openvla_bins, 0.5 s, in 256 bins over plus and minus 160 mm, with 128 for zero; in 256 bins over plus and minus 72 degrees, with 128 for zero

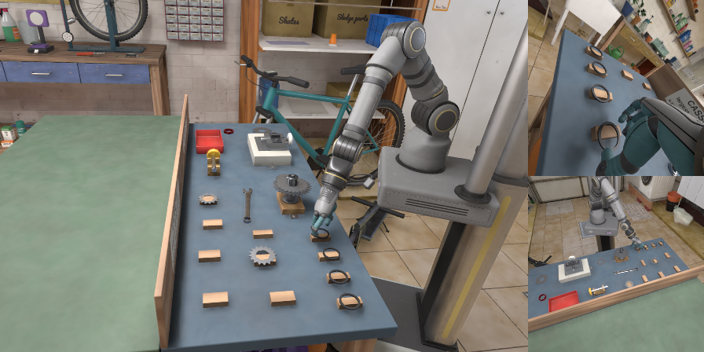R 147 141 910, -6 87 49, -60 36 -72, 29, tips 12 11 91, 13 68 92, 6 37 62. Base. Camera 1377, 6 -87 -48

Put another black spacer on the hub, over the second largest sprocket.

128 132 130 128 128 128 93 128 128 128 128 128 128 128 128 128 128 128 128
